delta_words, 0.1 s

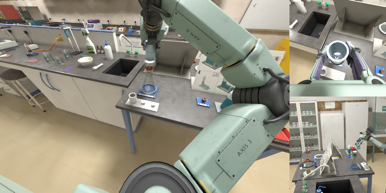R 28 142 505, 1 70 72, 100 0 -1, 44. Base. Camera 448, 0 68 73, 100 0 0

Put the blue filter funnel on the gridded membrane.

R down 6 away 40 tipaway 1 close 11 B500500500
